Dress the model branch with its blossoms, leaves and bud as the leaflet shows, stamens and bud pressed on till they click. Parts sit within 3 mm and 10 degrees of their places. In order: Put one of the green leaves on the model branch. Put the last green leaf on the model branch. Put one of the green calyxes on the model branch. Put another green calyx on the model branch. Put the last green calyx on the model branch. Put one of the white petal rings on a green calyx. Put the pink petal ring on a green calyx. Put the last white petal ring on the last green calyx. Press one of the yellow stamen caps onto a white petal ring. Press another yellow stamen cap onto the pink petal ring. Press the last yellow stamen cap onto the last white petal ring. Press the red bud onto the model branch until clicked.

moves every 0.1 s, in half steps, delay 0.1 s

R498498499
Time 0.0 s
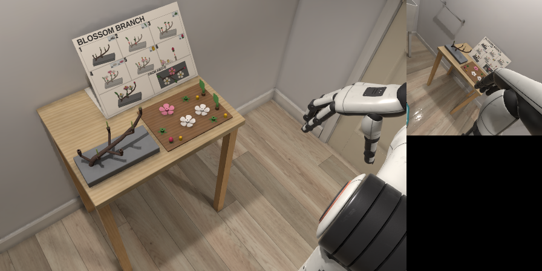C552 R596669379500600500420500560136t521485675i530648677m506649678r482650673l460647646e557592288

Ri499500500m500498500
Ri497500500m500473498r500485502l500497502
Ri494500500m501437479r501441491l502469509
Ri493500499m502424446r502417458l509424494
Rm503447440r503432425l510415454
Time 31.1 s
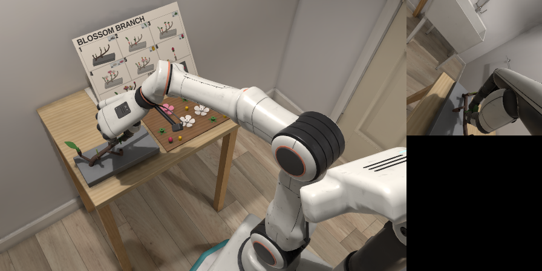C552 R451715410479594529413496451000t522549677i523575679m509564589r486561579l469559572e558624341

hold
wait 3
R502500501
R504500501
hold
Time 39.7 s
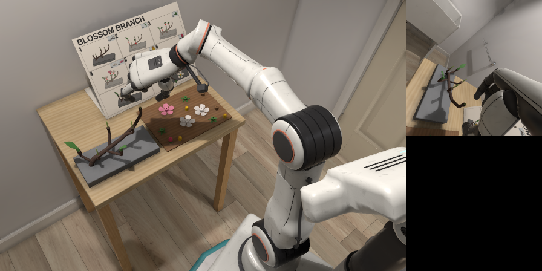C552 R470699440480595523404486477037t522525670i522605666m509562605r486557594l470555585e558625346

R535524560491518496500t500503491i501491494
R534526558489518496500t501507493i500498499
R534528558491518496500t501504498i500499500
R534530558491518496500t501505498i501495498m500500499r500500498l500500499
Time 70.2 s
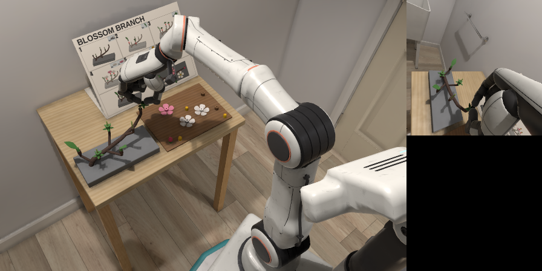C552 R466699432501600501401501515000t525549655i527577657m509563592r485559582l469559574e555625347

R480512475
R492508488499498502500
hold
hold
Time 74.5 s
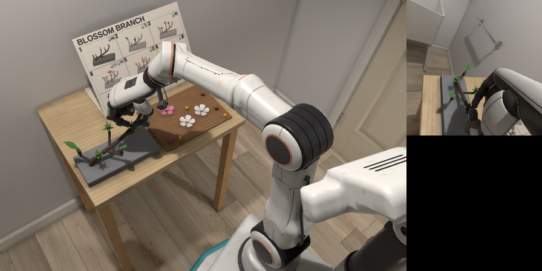C552 R459712422499600500400499507000t524549655i526577657m509563592r485559582l469559574e554625346

R501498498t500498500
Rt500497500i500503500
R503496499t500495500i499508500m500500503r500499503l500499502
R502484501t500492500i498512499m500499508r500498506
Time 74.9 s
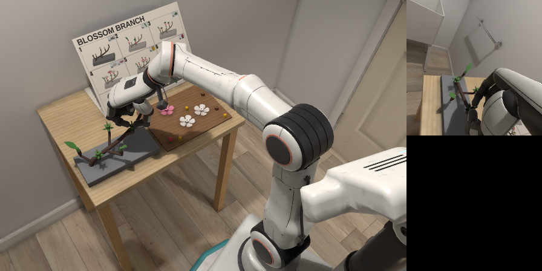C552 R459712422499600500400499507003t524547655i526579657m509563592r485559582l469559574e554625346

R503468503t500495500m499500508r500499506l501496505
R518450515500504500500t500499500m499499508r500500505l501498507
R536440529500508500500t500502500m500499505r500501505
R551446539500512500500m500499504r500500503l500501504
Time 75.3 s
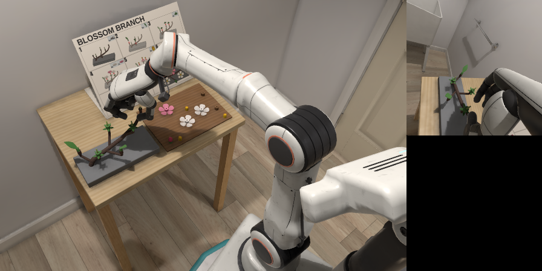C552 R461704424499600500400499509013t524542655i525590656m509562602r486558589l470555581e556625345

R559460548500516500500r500500503l501500503
R567494555499520497500r500499502
R571530559499522497500
R571564559501524498500r500499501
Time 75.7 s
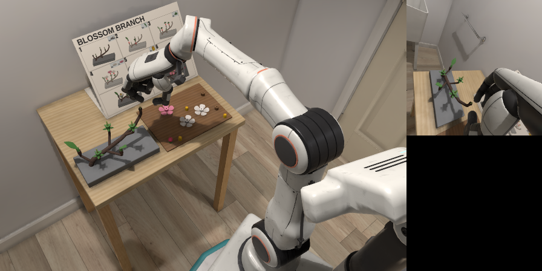C552 R477700437499600500403499524012t524543655i525591656m509561604r486557593l470555585e558624344

R568582556501526498500m500500501
R564594552501528498500
R561598549501528498500
R559598546503526499500
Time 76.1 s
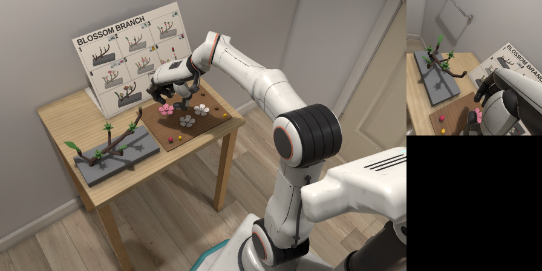C552 R491720449499600499410500543011t524543655i525591656m509561605r486557594l470555585e558625349

R556592545503524497500
R548584538503520497500
R537570527503514499500
R524550516503508499500
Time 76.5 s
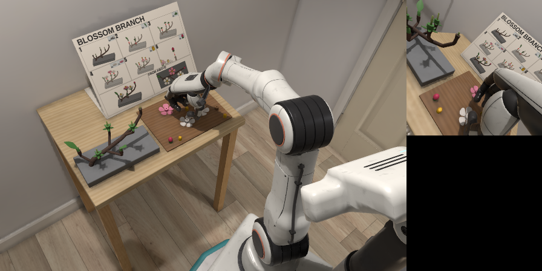C552 R500736457499600499417500555011t524543655i525591656m509561605r486557594l470555585e558626355

R512534507503504499500
R503516503
hold
hold
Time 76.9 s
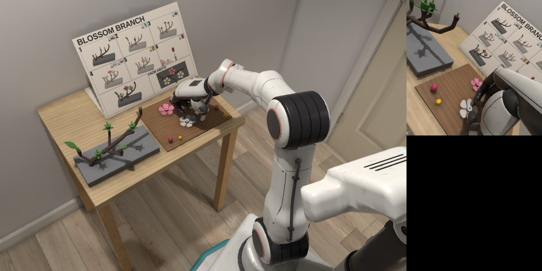C552 R502743459500600499418500558011t524543655i525591656m509561605r486557594l470555585e557627359

hold
R496508499t500505500i501495500
R494516500
R494518500i501495500
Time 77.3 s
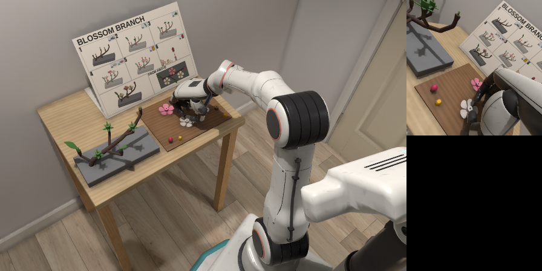C552 R502744459500600500418500558008t524546655i525588657m509561605r486557594l470555585e557627359

R496514499t500502500i500495500
R501508498t500502500i500495500
R503504499t500502500i500495500
Rt500503500i501495500
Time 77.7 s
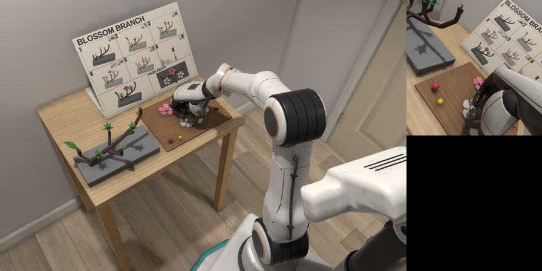C552 R501747459500600500418500558001t524549655i526582657m509561605r486557594l470555585e556628361

Rt500504500i501495500
Rt500504500i501495500
Rt500501499i500498499m500501500r500500499l500500499
Rt501503497i500496497m500500496r500500496l500501497
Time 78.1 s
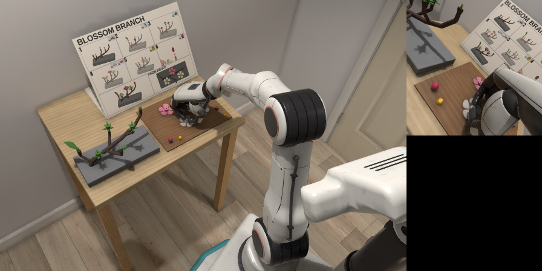C552 R501747459500600500418500558000t524551656i526579658m509561605r486557594l470555585e556628361

Ri500497497m500499495l501500496
Rt501506498i501496498m500500495r500500496l501501496
Rm500500495r500500496l501501496
R501496498m500500495r500501496
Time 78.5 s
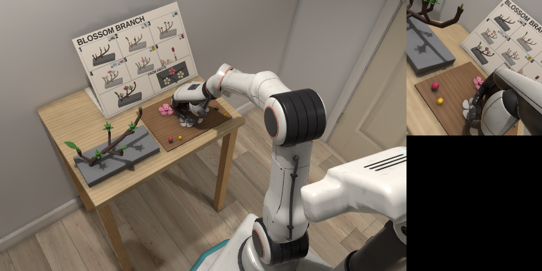C552 R501747459500600500418500558000t524551655i526579657m509561599r486557588l470556579e556628361

R499484497t500505498m500500496r500501496l500501497
R497468492i500495498m500500496r500501496l500501497
R488448474500506500500
R477434455500512500500m500501497r500501497l500501498
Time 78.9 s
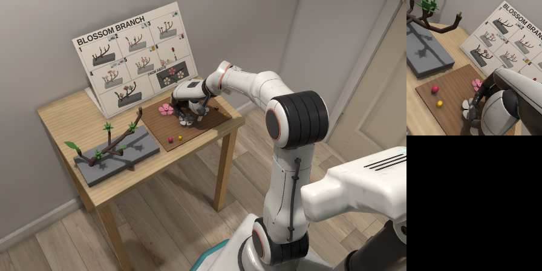C552 R500740456500600500419500559000t524551655i526579657m509561593r486558584l470558576e557627356

R466424438501516498500
R460420427501520498500m500502499r499502498
R460424427498522499500
R461428429498524499500
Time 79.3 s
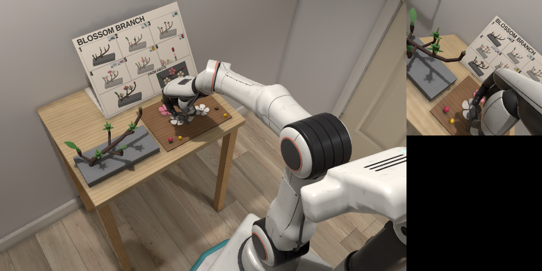C552 R492724442499600500429499570000t524551655i526579657m509563591r486560581l469559574e563624336

R462430432498524499500
R462430432498524499500
R459430433499526497500
R450432429499526497500
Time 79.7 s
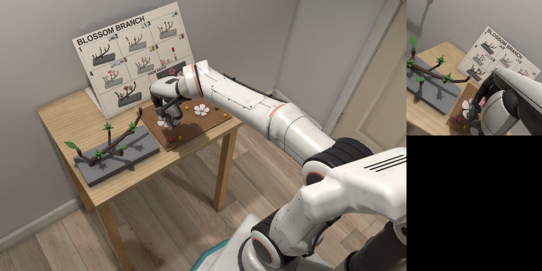C552 R485711428499600500442499581000t524551655i526579657m509563591r485560581l469559574e569624327

R438436423498528499500
R422452425498530499500
R408476433499528497500
R398512448499526497500
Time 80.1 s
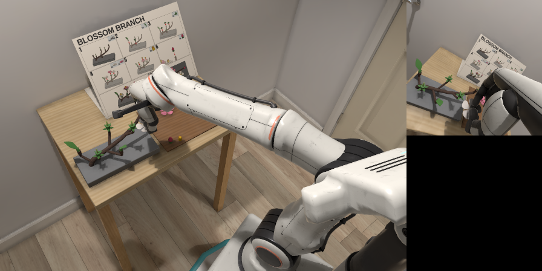C552 R467699411499600501464499593000t524551655i526579657m509563591r485560581l469559574e572624329

R393542466498524499500
R402556477497520501500
R418552484497516501500
R446540490497510501500
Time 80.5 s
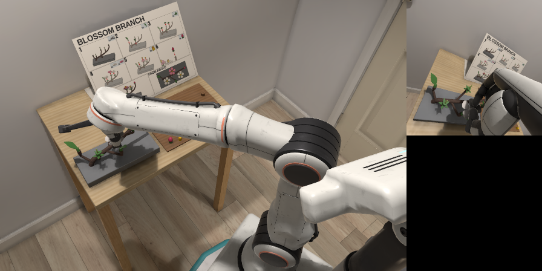C552 R449707405500600500478500598000t524551655i526579657m509563591r485560581l469559574e557624337

R468530494499506502500
R488518498
R498506499
hold
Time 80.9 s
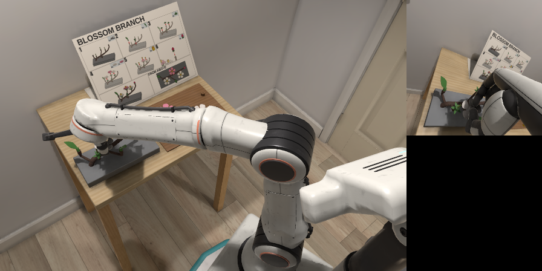C552 R442713404500600500482500598000t524551655i526579657m509563591r485560581l469559574e547625340

hold
hold
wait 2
R504498501
hold
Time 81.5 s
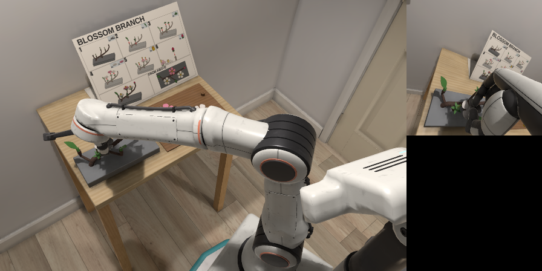C552 R442713404499600500482500598000t524551655i526579657m509563591r485560581l469559574e548625340

hold
hold
R498500499501502503500
R494500498500504504500
R494500498500504506500
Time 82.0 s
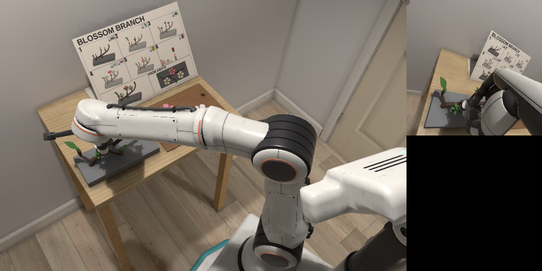C552 R442713404498600500483500599000t524551655i526579657m509563591r485560581l469559574e548625340

R494500500502506507500
R494500498502506507500
R493502497502504507500
R493500497502504507500
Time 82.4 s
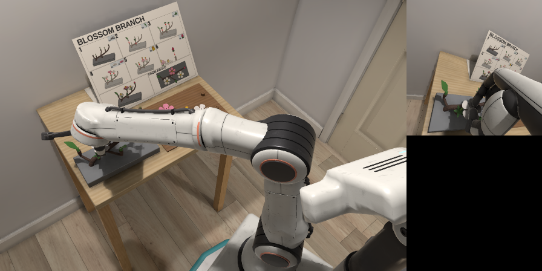C552 R439714404492600501487498599000t524551655i526579657m509563591r485560581l469559574e547625340

R493500497502506507500
R492500499500506506500
R494500500500504506500
R494502500
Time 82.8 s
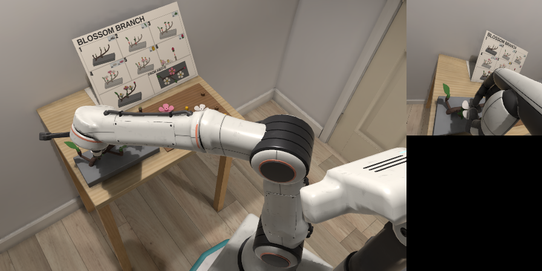C552 R437714404488599502491497600000t524551655i526579657m509563591r485560581l469559574e547625340

R494502498
R494504498
R496506499
R500508500
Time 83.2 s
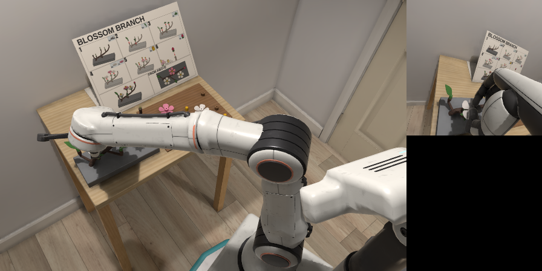C552 R435715403487599502492497600000t524551655i526579657m509563591r485560581l469559574e546626340

hold
R503502503
R501502503
R502504501
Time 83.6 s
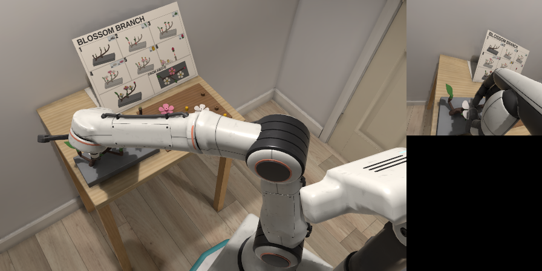C552 R435716404487599502492497600000t524551655i526579657m509563591r485560581l469559574e545626340

R503504499
R503506499
R502508501
R502508501
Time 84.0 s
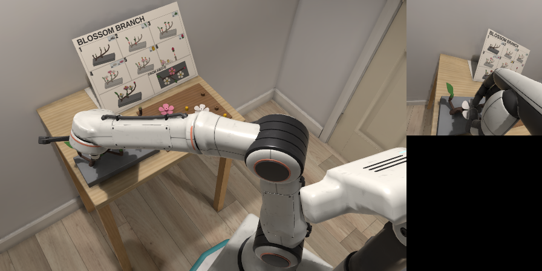C552 R435718403487599502492497600000t524551655i526579657m509563591r485560581l469559574e545626340

R502508501
R502510501
R502510501
R502508501
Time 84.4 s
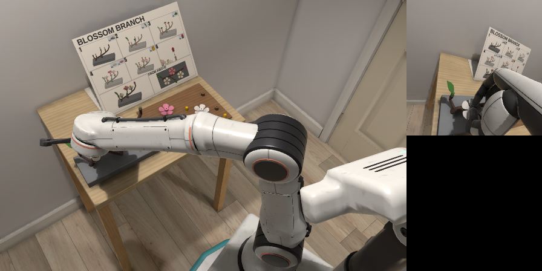C552 R435721403487599502492497600000t524551655i526579657m509563591r485560581l469559574e544626340

R502504501
R502502501
Rt502505498
hold
